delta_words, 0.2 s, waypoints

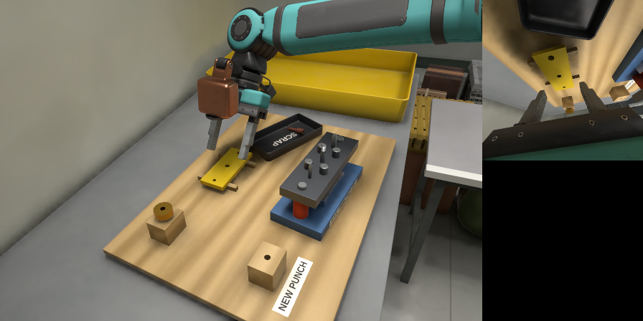R -51 399 572, -29 82 -49, 86 0 -51, 64. Camera 480, -4 60 80, 100 6 0

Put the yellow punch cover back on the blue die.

R left 3 down 7 away 1 tipnear 1 ccw 2
